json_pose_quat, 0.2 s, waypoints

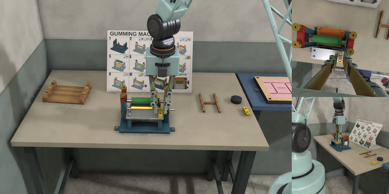R 424 -480 934, 0 0 -100, -100 0 0, 24. Base. Camera 468 509 1627, 1 -84 -55, -100 -2 1
{"arm": {"position": [0.424, -0.480, 0.934], "rotation": [0.001, 0.707, -0.707, -0.001], "gripper": 0.024}, "base": [0.000, 0.000, 0.000]}

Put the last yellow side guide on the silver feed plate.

{"arm": {"position": [0.422, -0.480, 0.970]}}
